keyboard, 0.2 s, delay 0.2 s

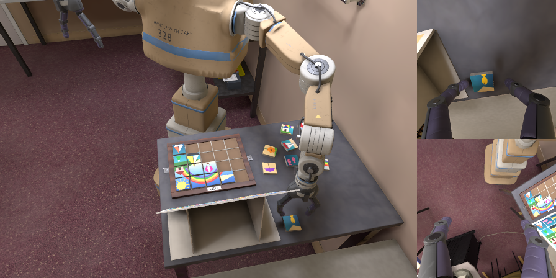R -417 426 813, 0 100 0, 90 0 -44, 126, tips 0 -74 146, 0 74 147. L 279 818 390, 0 98 -18, 100 0 1, 67, tips 0 42 146, 0 -41 146. Base. Camera 860, -1 75 66, 100 1 0

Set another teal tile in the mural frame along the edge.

L> a1 f1 s2
